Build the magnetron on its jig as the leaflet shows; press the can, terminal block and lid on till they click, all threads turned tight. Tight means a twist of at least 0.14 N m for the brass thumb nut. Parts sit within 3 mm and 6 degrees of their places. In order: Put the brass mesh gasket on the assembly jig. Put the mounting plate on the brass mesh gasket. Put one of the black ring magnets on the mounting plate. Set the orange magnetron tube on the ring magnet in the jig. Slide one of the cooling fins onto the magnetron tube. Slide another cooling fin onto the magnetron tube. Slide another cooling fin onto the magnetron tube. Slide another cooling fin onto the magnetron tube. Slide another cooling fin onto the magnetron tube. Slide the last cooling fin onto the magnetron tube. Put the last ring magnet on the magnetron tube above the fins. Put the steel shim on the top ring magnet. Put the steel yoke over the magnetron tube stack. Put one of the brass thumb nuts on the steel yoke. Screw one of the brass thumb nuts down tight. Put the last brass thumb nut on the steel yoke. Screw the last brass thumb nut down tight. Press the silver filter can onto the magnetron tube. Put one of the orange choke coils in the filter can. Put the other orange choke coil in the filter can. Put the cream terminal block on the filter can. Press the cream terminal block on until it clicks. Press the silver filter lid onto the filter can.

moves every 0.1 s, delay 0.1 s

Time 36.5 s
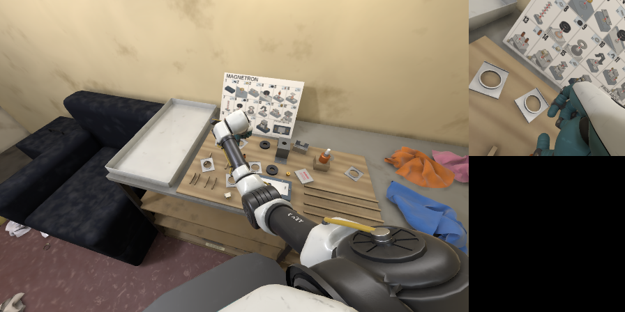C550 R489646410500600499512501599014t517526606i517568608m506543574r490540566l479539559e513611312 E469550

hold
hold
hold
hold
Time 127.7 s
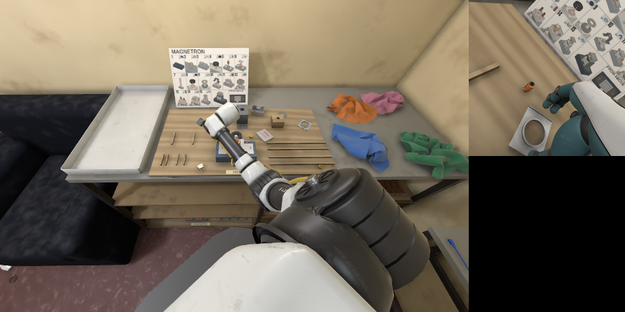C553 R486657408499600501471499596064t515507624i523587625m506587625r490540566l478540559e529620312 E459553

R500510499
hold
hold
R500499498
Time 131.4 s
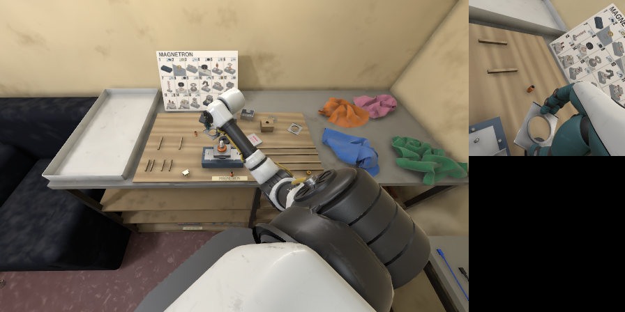C553 R481637393499600500434499575050t515515624i523575625m506585626r490542556l478542551e539619314 E459553

B492461501
B492465500
B493470500
B495479500
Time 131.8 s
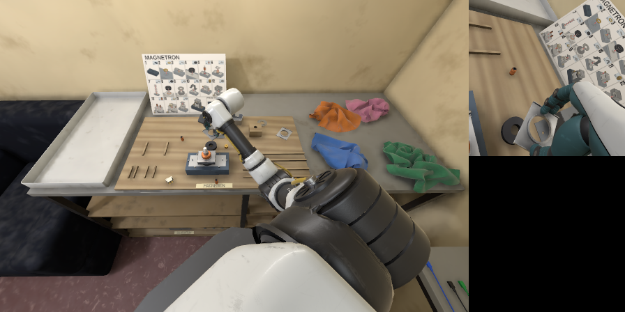C553 R480636392499600501434499575050t515515624i523575625m506585626r490542556l478542551e537620313 E459553

B497487500
hold
hold
hold
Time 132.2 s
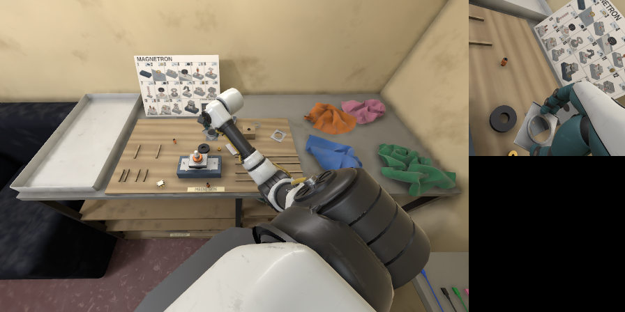C553 R479636392499600501434499575050t515515624i523575625m506585626r490542556l478542551e534620312 E459553

hold
hold
hold
hold
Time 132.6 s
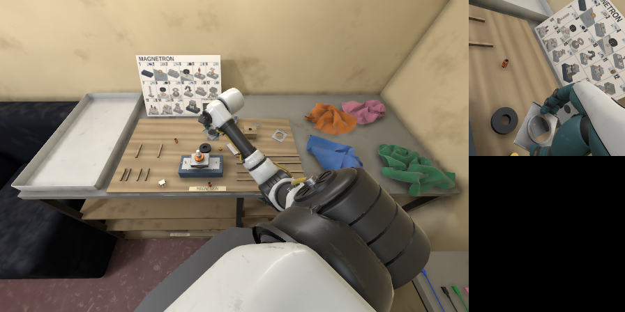C553 R480636393499600501434499575050t515515624i523575625m506585626r490542556l478542551e537619313 E459553

hold
hold
R497495493500496500500
R496492488500491500500
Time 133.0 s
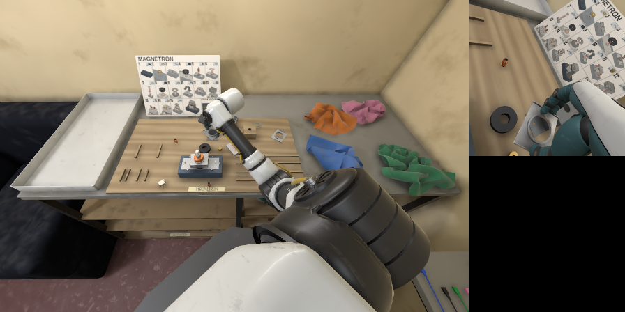C553 R480636392499600501434499575050t515515624i523575625m506585626r490542556l478542551e536620313 E459553

R494488482500486500500
R492486478500483500500
R490485475500481500500
R489484473500480500500
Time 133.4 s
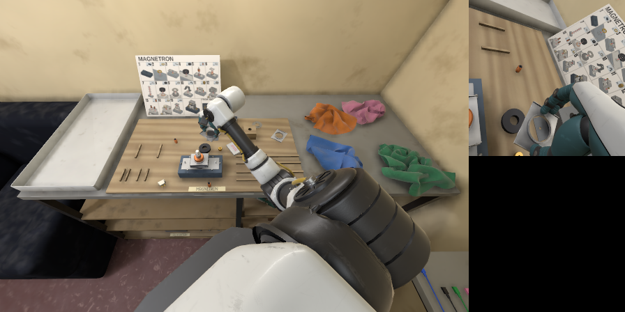C553 R477632386499600500421499561050t515515624i523575625m506585626r490542556l478542551e538619313 E459553

R489484473500481500500
R490484474500481500500
R489484474500480500500
R489484474500480500500
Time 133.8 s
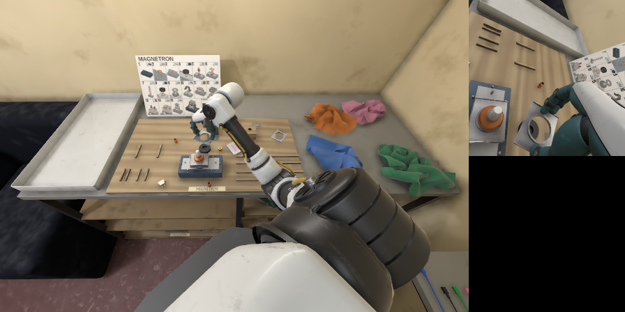C553 R473626375499600501407499537050t515515624i523575625m506585626r490542556l478542551e538619314 E459553

R489484474499480501500
R490487474499480500500
R491500476499482500500
R491515480500485500500
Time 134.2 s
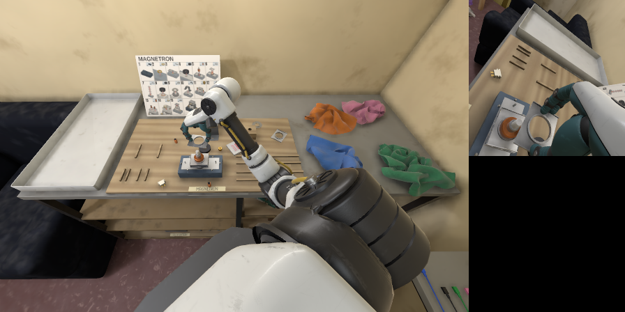C553 R470622366499600500401499511050t515515624i523575625m506585626r490542556l478542551e535619314 E459553

R494526487500491500500
R497529494500496500500
R499525497
R500519498
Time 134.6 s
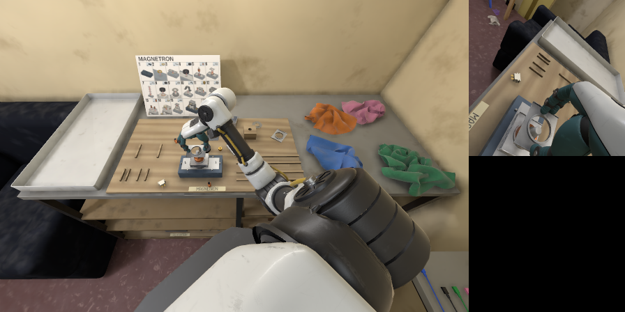C553 R468632362499600500400499499050t515515624i523575625m506585626r490542556l478542551e534622309 E459553

R500509499
R500502499500500500500
hold
hold
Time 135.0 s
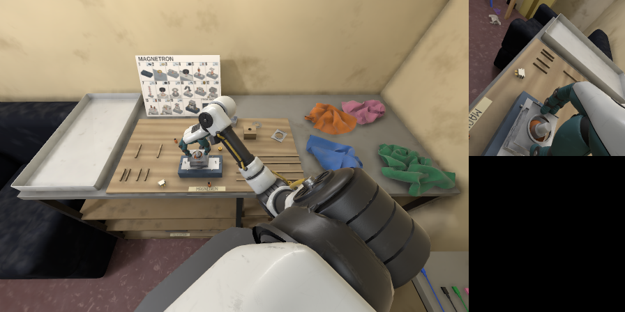C553 R468636361499600500400499499050t515515624i523575625m506585626r490542556l478542551e534623308 E459553

R500499499
R500499499499500500500
hold
R500499500499500500500
R501499500499500500500
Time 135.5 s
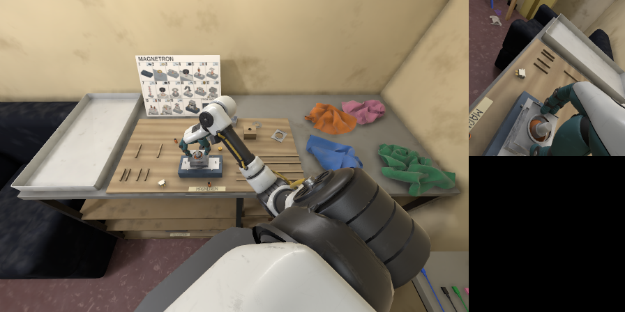C553 R468636361499600498400499499050t515515624i523575625m506585626r490542556l478542551e535623308 E459553

hold
R501498499499500499500
R500499499499500499500
R500500499
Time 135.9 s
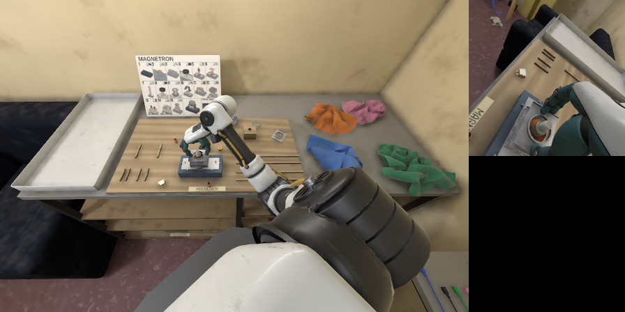C553 R468636362500600497400500499050t515515624i523575625m506585626r490542556l478542551e535622309 E459553

R500502499
R500504499
R500505499
R499508498
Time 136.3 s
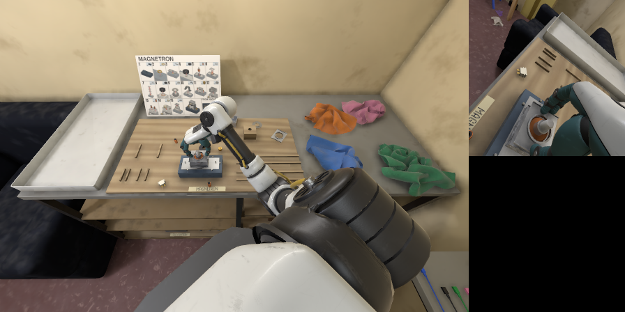C553 R468638362500600497400500499050t515515624i523575625m506585626r490542556l478542551e535622308 E459553

R500509498
R500506499
hold
R499499499
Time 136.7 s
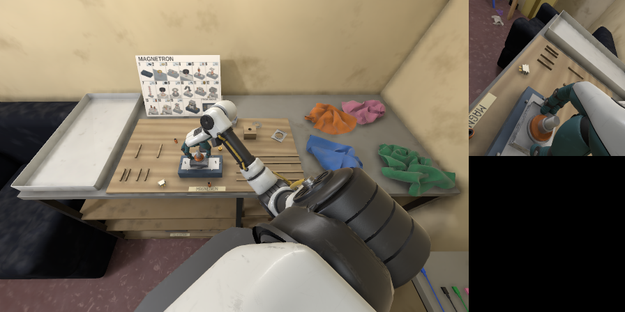C553 R469641362500600497400500499050t515515624i523575625m506586626r490542556l478542551e536623307 E459553

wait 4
R499499499
hold
hold
Rt501510499m500490498
Rt501503500i500505500m500494499r500499502l501499503
Rt500495500i500510500m500499499r500498507l501498507
Rt500492500i500511500m500501500r500499505l500498505
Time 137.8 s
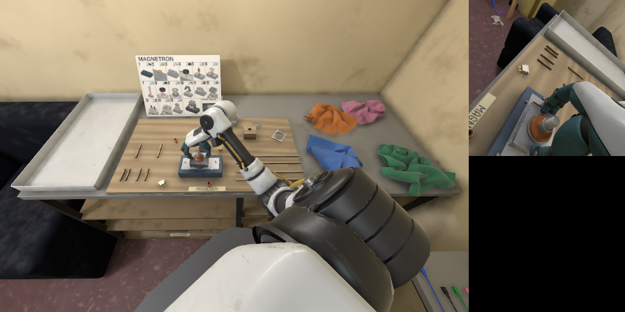C553 R468641362500600497400499499053t515514624i523579625m506585625r490541559l478540554e535623307 E459553

Rt500492500m500502500r500499503l500499503
Rt500495500i501506500r500500502l500500502
Ri500502500
Rr500500502
Rr500500502l501500501
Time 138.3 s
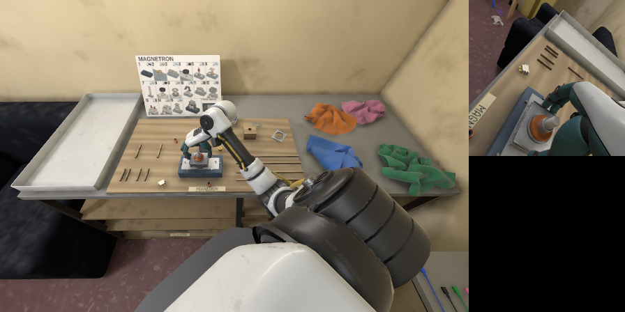C553 R468641362500600497400500499065t515507624i524587625m506587625r490540564l478540558e535623307 E459553

R499498499i500499500r500500502
R499497499
Rl500500501
hold
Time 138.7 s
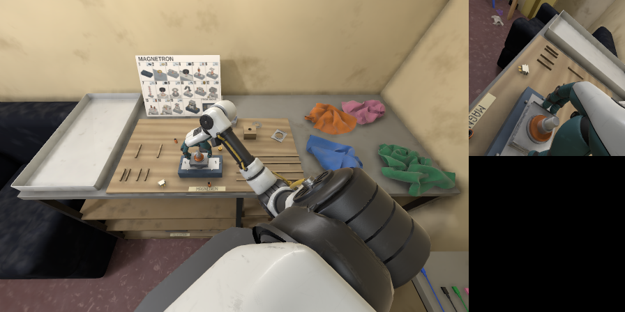C553 R468641362500600497400500499065t515507624i524586625m506587625r490540566l479539559e535623307 E459553

hold
R500496499
R500492499
R500483499
R500474499500501500500
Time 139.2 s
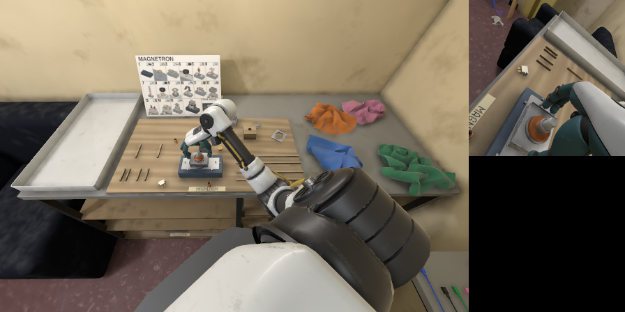C553 R468638362500600497400499499065t515507624i524586625m506587625r490540566l479539560e535622308 E459553

R504461501500503500500
R509455504500506500500
R518468508500512500500
R525487512500518500500
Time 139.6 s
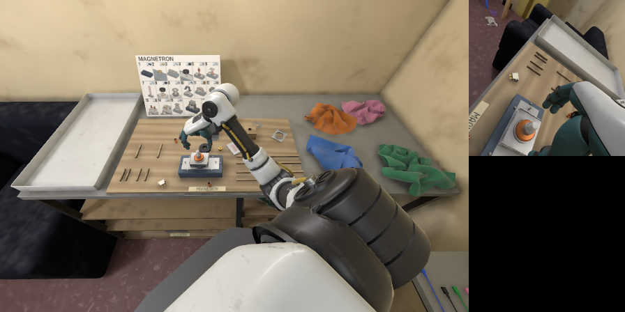C553 R472624364499600497400499508065t515507624i524586625m506587625r490540566l479539560e540618315 E459553

R530503514500521500500
R531508515500521500500
R530509515500521500500
R530509515501521500500
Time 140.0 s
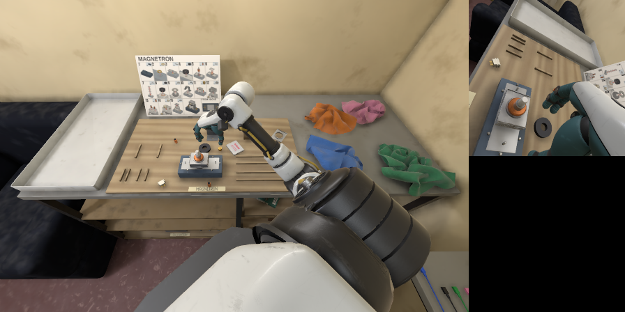C553 R484626370498600497407500536065t515507624i524586625m506587625r490540566l479539560e559613315 E459553

R529510515501521500500
R529510515501521500500
R530510515500521500500
R530509515501521499500
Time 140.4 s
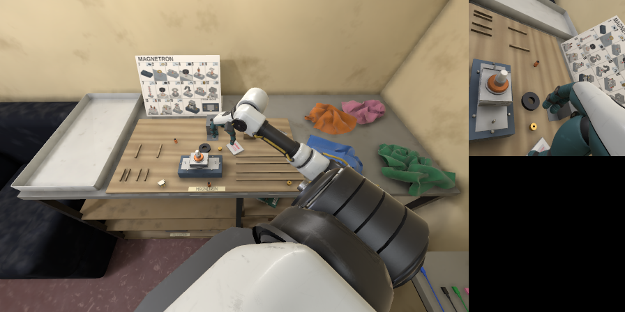C553 R496631376497600498421499561065t515507624i524586625m506587625r490540566l479539560e576605314 E459553

R530510516501521499500
R529510516501521500500
R530510516500522500500
R529509515500522499500
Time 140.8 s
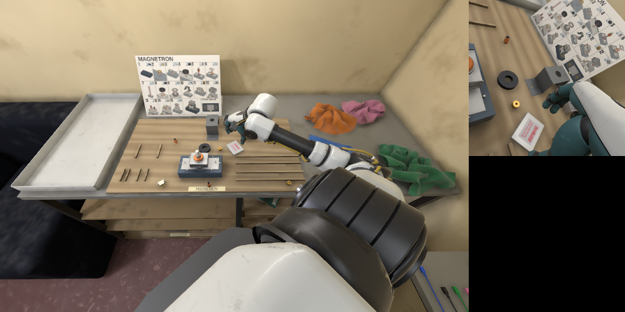C553 R508635383497600500442499582065t515507624i524586625m506587625r490540566l479539560e586596313 E459553

R529509515500521499500
R529510516501521499500
R530510516501521499500
R529510515500522500500
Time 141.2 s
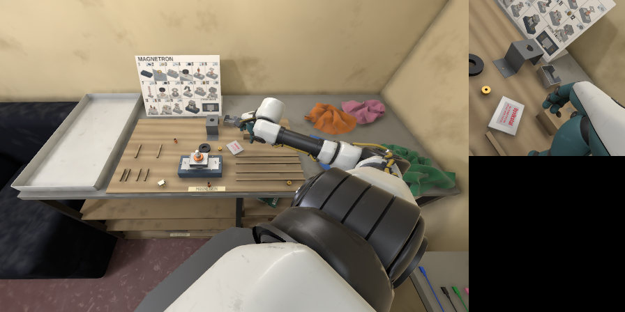C553 R520639389498600501468499595065t515507624i524586625m506587625r490540566l479539560e590591312 E459553

R530509516500522500500
R530510516500521499500
R530510516500521499500
R528509515500521499500
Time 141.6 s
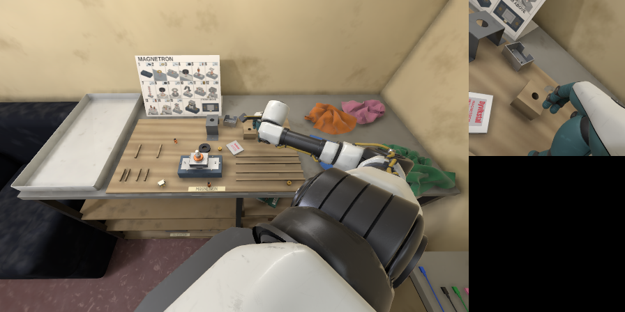C553 R532644396499600501497499600065t515507624i524586625m506587625r490540566l479539560e590592312 E459553

R529509515500521499500
R529509516501521499500
R529510516501521499500
R529510515500521499500
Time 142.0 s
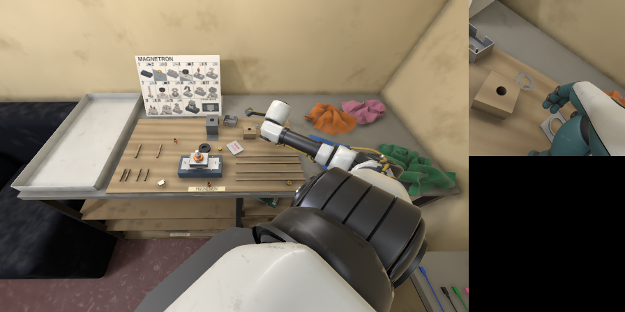C553 R544648402499600501526499597065t515507624i524586625m506587625r490540566l479539560e586597311 E459553

R529509515500521499500
R527508514500520499500
R523507512500517499500
R519507510500514500500
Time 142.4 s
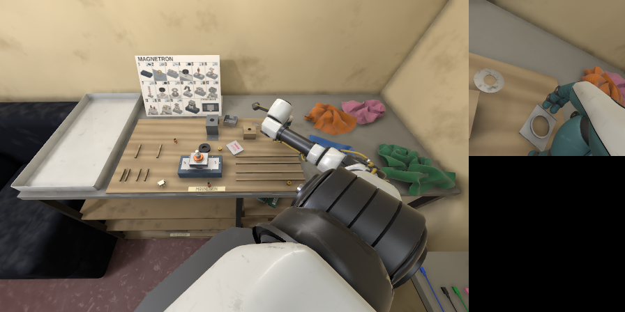C553 R555652408500600501551499586065t515507624i524586625m506587625r490540566l479539560e580602313 E459553

R513509506500509500500
R507511503500505499500
R502508501501502499500
hold
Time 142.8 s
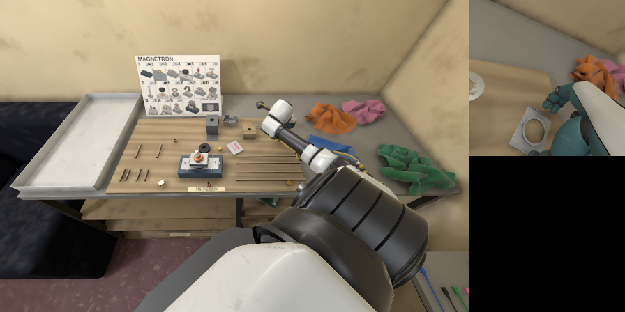C553 R559656410501600501558499581065t515507624i524586625m506587625r490540566l479539560e576605314 E459553

hold
R499498499500500500500
hold
R500501499
R500507499
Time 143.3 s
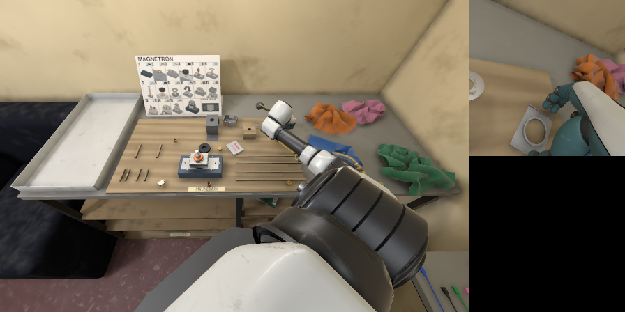C553 R559657410501600501559499581065t515507624i524586625m506587625r490540566l479539560e576605314 E459553

R500511499
R500510500
R500506499
hold
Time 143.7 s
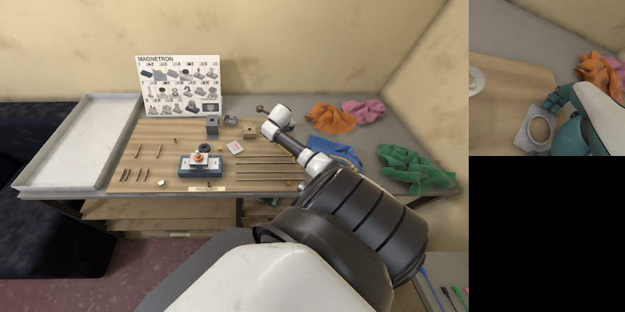C553 R560661410501600501559499581065t515507624i524586625m506587625r490540566l479539560e574607313 E459553

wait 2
Rt500501500
Ri500495500m500495500
hold
Ri500495500m499500500
Ri500495500m500502500
R499500499i500495500
Ri500495500
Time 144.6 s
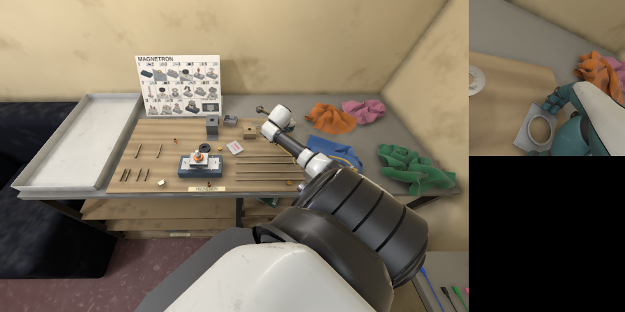C553 R560661410501600501559498581062t515507624i524581625m506586625r490540566l479539560e574607313 E459553

Rt500504500i500498500m500498500
Rt500510500i500496500m500495500r500500498l500500498
Rt501516499i499493499m500492499r500500497
Rt501515499m500493499l501500497
R499500499r500500497
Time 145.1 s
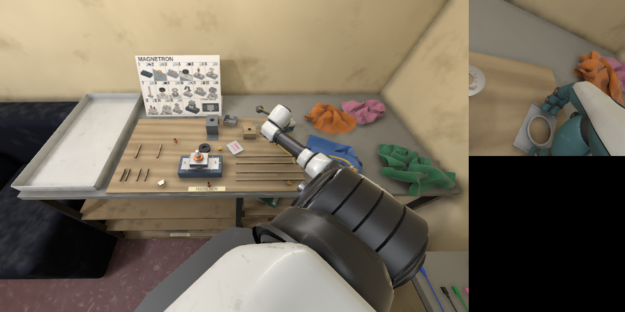C553 R560661410501600501559499581054t515512624i524580625m506583625r490540563l479539557e574607313 E459553

R499498499r500500497l501501498
R499495499l500500498
R499488499r500500497l500500498
R497482498500498500500
R490480494500493500500r500501497l500501498
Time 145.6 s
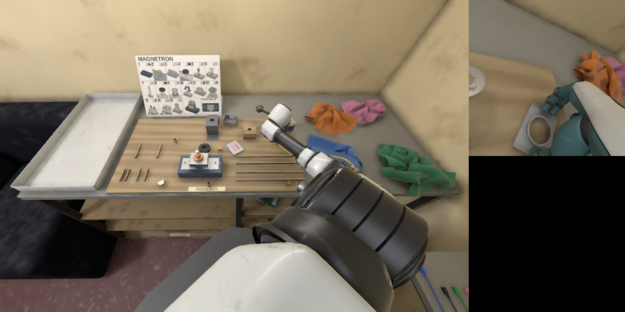C553 R560658410501600501558499581054t514512624i523580625m506583625r491540560l479540555e576605313 E459553

R481481490500487500500
R474483486500483500500
R471485484500481500500r499501498l500501498
R470487483500480500500
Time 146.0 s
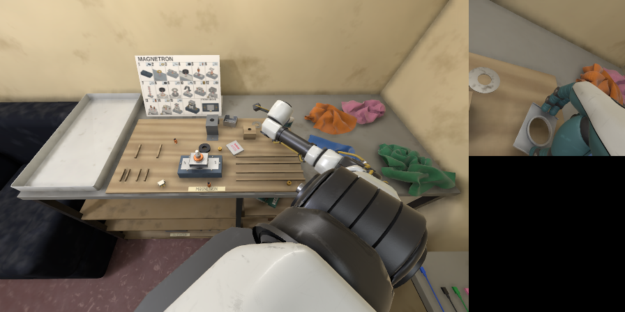C553 R552652406501600501543499590054t514512624i523580625m506583625r491541558l479541553e582601312 E459553

R469487483500480500500
R469487484499480500500r500502499
R470487484499479500500
R470487485500479501500
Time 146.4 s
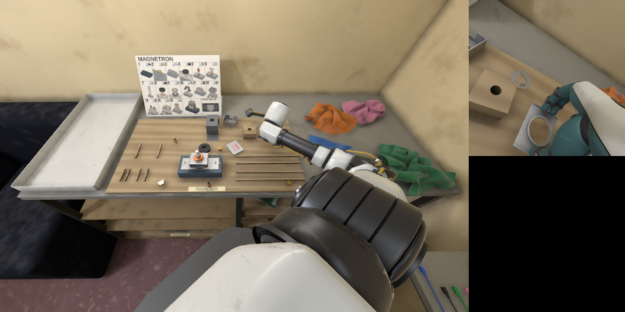C553 R540647400501600501516499599054t514512624i523580625m506583625r490543556l478542551e587597311 E459553

R470487484500480501500
R469487484500480500500
R469487484500480500500
R469487484500480500500
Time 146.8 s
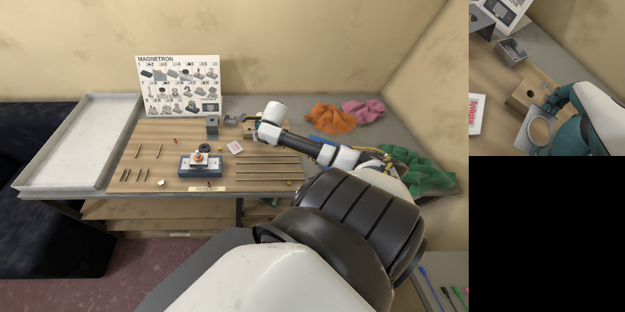C553 R529642394500600501488499599054t514512624i523580625m506583625r490543556l478542551e589594311 E459553

R469487484500480500500
R469487484500479500500
R469488484499479501500
R470488484499480501500
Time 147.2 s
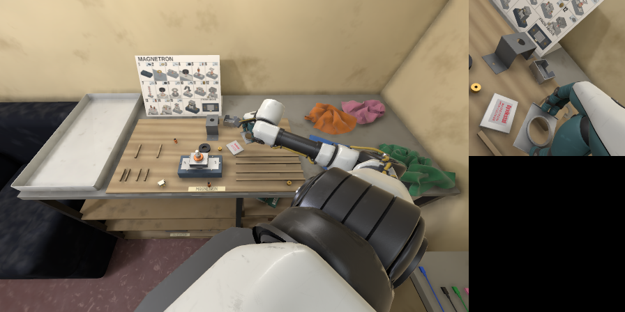C553 R517638388500600502461499592054t514512624i523580625m506583625r490543556l478542551e588595312 E459553

R469487484500480500500
R469487484500480500500
R468487484500480500500
R469487484500480500500
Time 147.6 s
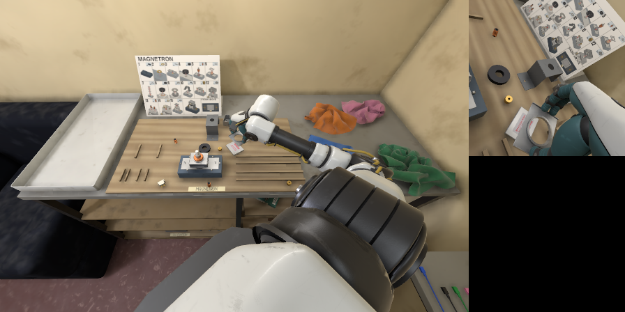C553 R505633381499600501437499578054t514512624i523580625m506583625r490543556l478542551e581601312 E459553

R469487484500479500500
R470487484500479500500
R470487484500480500500
R469487483500480500500
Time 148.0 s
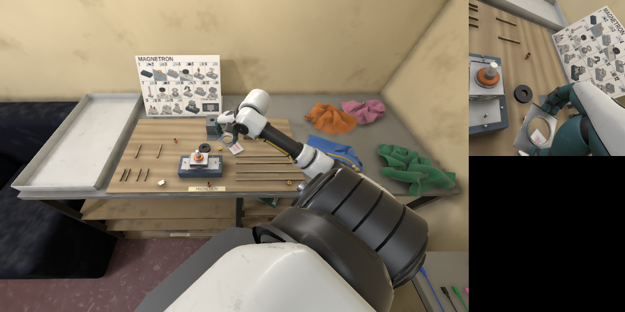C553 R494629375499600501418499557054t514512624i523580625m506583625r490543556l478542551e570609314 E459553

R469487484500480500500
R469487484500480500500
R469487484500480500500
R470488483500480500500
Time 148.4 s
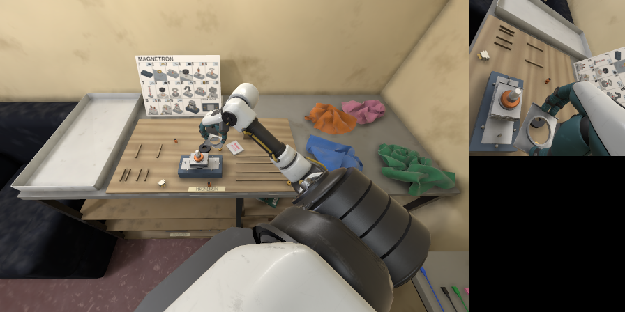C553 R482624369499600501405499532054t514512624i523580625m506583625r490543556l478542551e553616315 E459553

R470490484499480500500
R473502485499481500500
R476516487500484500500
R484527490500490500500
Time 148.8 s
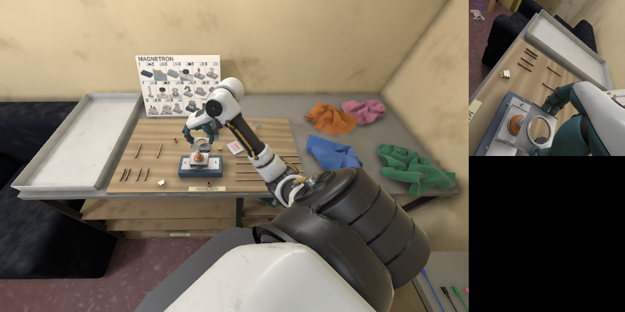C553 R471623363499600500400499506054t514512624i523580625m506583625r490543556l478542551e536619313 E459553

R493530495500495500500
R499526498
R501519499
R500509499
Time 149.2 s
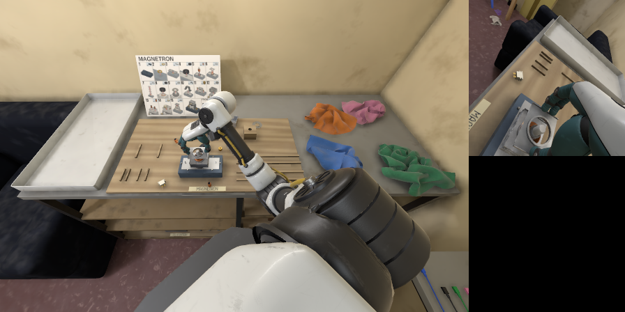C553 R468634362499600500400499499054t514512624i523580625m506583625r490543556l478542551e534622308 E459553

hold
hold
hold
hold
R499499498
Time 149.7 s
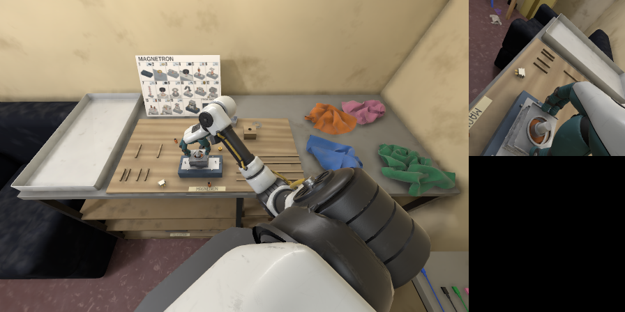C553 R468636362499600500400499499054t514512624i523580625m506583625r490543556l478542551e534623308 E459553

R499499498501501500500
R499499498
R499499498500501500500
R499500498500501500500
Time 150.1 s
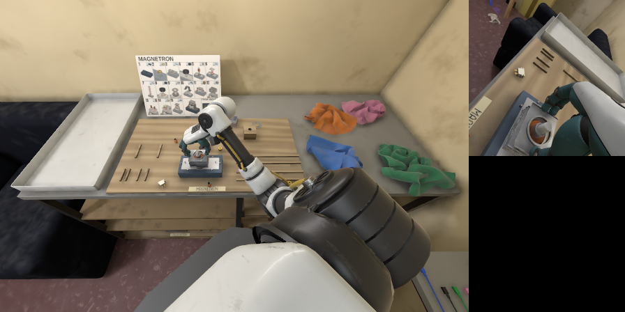C553 R468636361499600500400499500054t514512624i523580625m506583625r490543556l478542551e534623307 E459553

hold
R500502499
R500503499
R500506499
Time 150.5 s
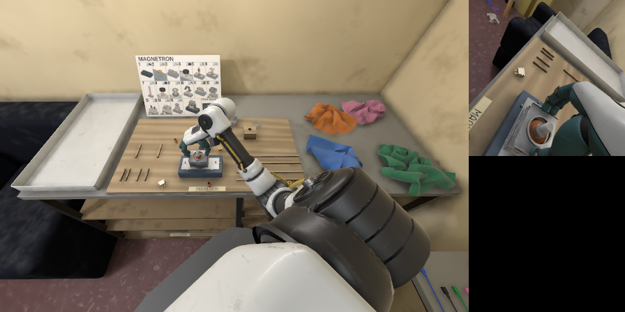C553 R468638361499600500400499501054t514512624i523580625m506583625r490543556l478542551e534623306 E459553

R499506499
R499504499
hold
hold
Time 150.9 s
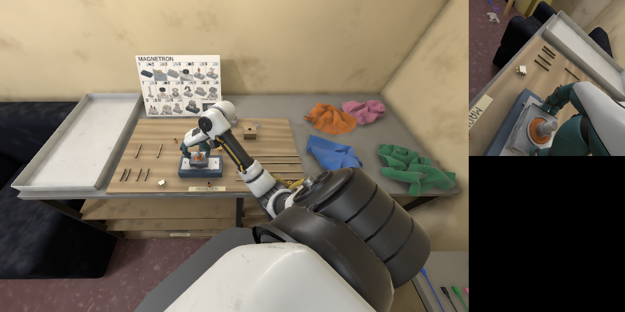C553 R467640361499600500400499501054t514512624i523580625m506583625r490543556l478542551e534624305 E459553

hold
Rt501508499i500497500m500497499r500499502l500499501
Rt501501500i500502500m500501500r500498506l501498503
Rt501496500i500506500m500503500r500499506l501498507
Rt501495500i500507500m500504500r500498508
Rt500494500m500503500
